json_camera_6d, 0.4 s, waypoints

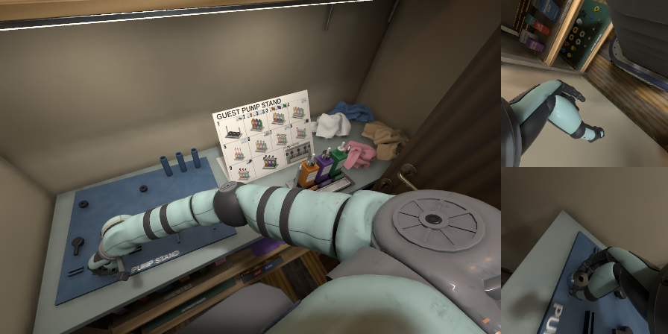R -396 296 578, -2 67 74, -99 10 -11, 27, tips 13 18 105, 20 58 105, 5 57 105. L -302 758 481, 4 96 27, 42 23 -88, 39, tips 13 -4 104, 12 -75 105, 6 -36 62. Base. Head -31 46. Camera 1482, 2 -67 -74
{"right": {"position": [-0.396, 0.296, 0.578], "rotation": [0.145, 0.732, -0.665, -0.989, 0.095, -0.111], "gripper": 0.027, "thumb": [0.013, 0.018, 0.105], "index": [0.020, 0.058, 0.105], "middle": [0.005, 0.057, 0.105]}, "left": {"position": [-0.302, 0.758, 0.481], "rotation": [0.908, -0.145, 0.394, 0.418, 0.230, -0.879], "gripper": 0.039, "thumb": [0.013, -0.004, 0.104], "index": [0.012, -0.075, 0.105], "middle": [0.006, -0.036, 0.062]}, "base": [0.000, 0.000, 0.000], "head": [-0.548, 0.803]}

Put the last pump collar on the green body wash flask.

{"right": {"position": [-0.396, 0.293, 0.576], "rotation": [0.145, 0.732, -0.666, -0.989, 0.095, -0.111], "gripper": 0.012, "thumb": [0.014, 0.036, 0.101], "index": [0.019, 0.049, 0.103], "middle": [0.005, 0.049, 0.103]}, "left": {"position": [-0.302, 0.758, 0.481], "rotation": [0.907, -0.144, 0.395, 0.419, 0.229, -0.879], "gripper": 0.039, "thumb": [0.013, -0.004, 0.104], "index": [0.012, -0.075, 0.105], "middle": [0.006, -0.036, 0.062]}, "base": [0.000, 0.000, 0.000], "head": [-0.547, 0.803]}
